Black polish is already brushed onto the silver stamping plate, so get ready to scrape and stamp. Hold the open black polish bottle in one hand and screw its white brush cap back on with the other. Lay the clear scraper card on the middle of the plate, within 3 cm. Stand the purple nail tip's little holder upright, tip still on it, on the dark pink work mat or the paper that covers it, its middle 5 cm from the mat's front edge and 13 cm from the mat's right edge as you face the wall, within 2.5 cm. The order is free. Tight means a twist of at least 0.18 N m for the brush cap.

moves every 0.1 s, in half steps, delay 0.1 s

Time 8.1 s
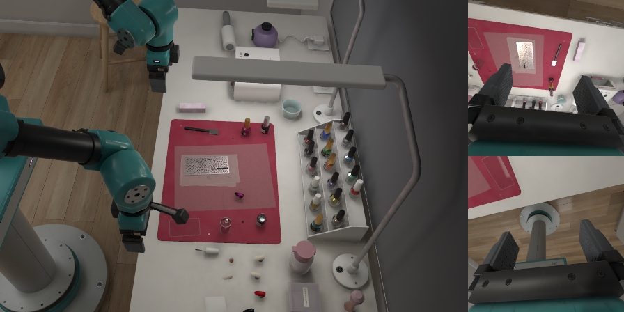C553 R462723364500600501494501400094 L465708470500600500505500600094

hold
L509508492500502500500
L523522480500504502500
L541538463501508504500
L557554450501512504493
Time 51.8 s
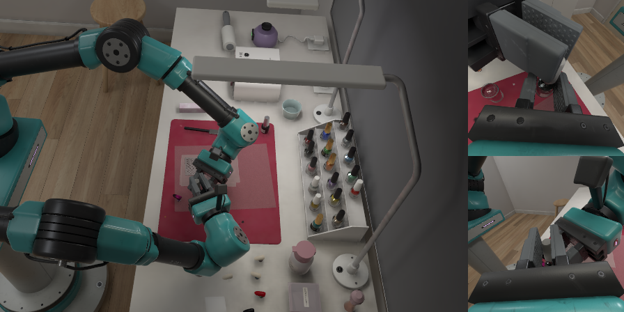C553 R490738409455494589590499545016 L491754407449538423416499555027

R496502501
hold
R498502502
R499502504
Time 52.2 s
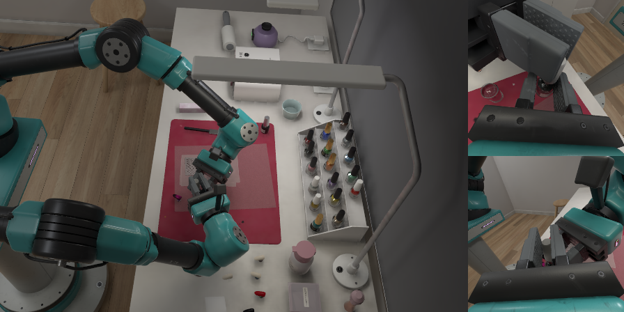C553 R490738409456494589590499544016 L491754407449538423416499555027

R499502504
R501502504
R503502504
R504502501
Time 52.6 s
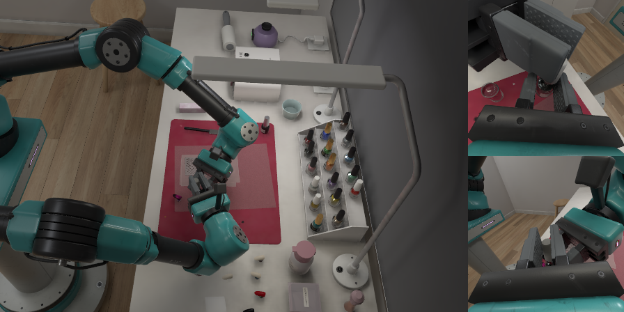C553 R490738409455494589589499545016 L491753407449538423416499555027

hold
hold
R504502497
R503502495
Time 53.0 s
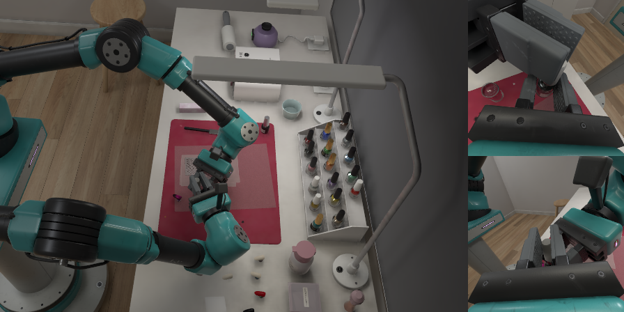C553 R491738409455494589589500545016 L491753407449538423416499555027

R503502495
R501502496
R499502494
hold
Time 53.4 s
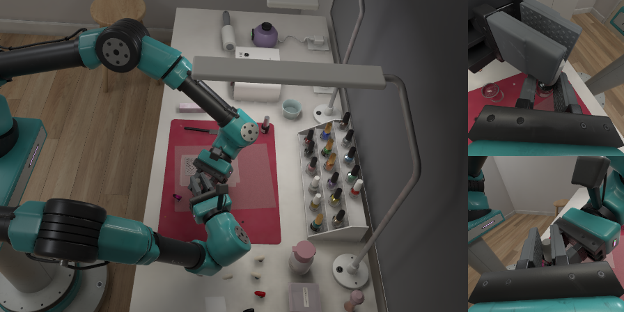C553 R491738409455494589589500545016 L491754407449538423416499555027

R499502494
R500500498
R500502500
hold
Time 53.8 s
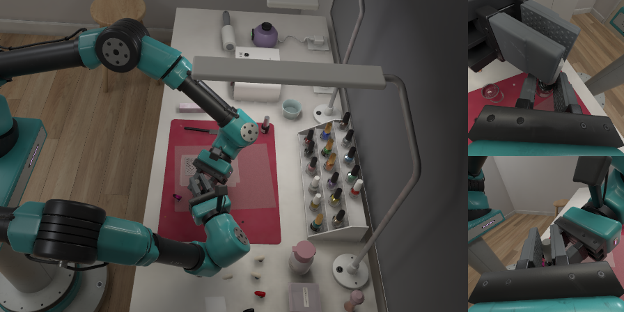C553 R491738408455494589590499545016 L491753407449538423416499555027

R500502500
R500502498
R500504500
R500504500500502500500
